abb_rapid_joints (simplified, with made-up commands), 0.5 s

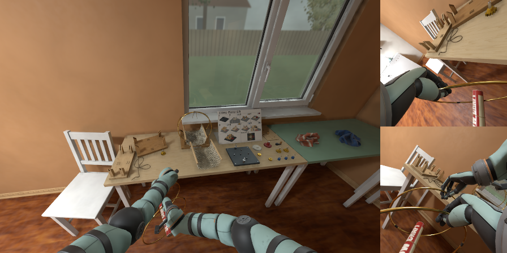R joints 48 -5 -92 43 -8 -39 123, 452 139 814, 21 28 -94, 92 28 29, 0, tips 11 48 99, 17 35 102, 3 37 104. L joints 46 -7 4 27 -14 -83 123, 541 178 825, 0 -8 -100, -33 -94 7, 0, tips 10 -43 102, 18 -40 104, 3 -44 106. Torso joints 406. Base. Head 0 32. Camera 89 1 1560, 84 0 -54, 0 -100 0
T_ROB_R: MoveAbsJ [48.5,-5.0,-92.0,43.3,-7.5,-39.0,123.4], v10, fine, tool0;
T_ROB_R: g_MoveTo 0.0;
T_ROB_R: Set_thumb [10.7,48.4,99.1];
T_ROB_R: Set_index [16.9,34.7,102.0];
T_ROB_R: Set_middle [2.8,37.1,104.2];
T_ROB_L: MoveAbsJ [46.4,-6.7,3.7,26.7,-13.9,-82.9,122.9], v10, fine, tool0;
T_ROB_L: g_MoveTo 0.0;
T_ROB_L: Set_thumb [9.7,-42.6,102.4];
T_ROB_L: Set_index [18.2,-40.0,104.4];
T_ROB_L: Set_middle [2.8,-44.3,106.2];
Set_torso [406.3];
Set_base [0.0,0.0,0.0];
Set_head [0.0,32.0];

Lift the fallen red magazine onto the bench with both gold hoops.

T_ROB_R: MoveAbsJ [48.6,-5.3,-92.4,42.8,-7.4,-38.8,123.6], v20, fine, tool0;
T_ROB_R: Set_thumb [15.7,60.1,92.3];
T_ROB_R: Set_index [16.3,25.5,97.4];
T_ROB_R: Set_middle [4.5,30.6,100.3];
T_ROB_L: MoveAbsJ [46.8,-6.6,3.4,25.7,-13.8,-82.4,123.1], v20, fine, tool0;
T_ROB_L: Set_thumb [9.7,-52.5,98.2];
T_ROB_L: Set_index [17.2,-34.6,101.8];
T_ROB_L: Set_middle [3.6,-37.0,102.5];
Set_torso [412.9];
Set_base [-0.1,0.1,0.0];
Set_head [0.1,32.1];
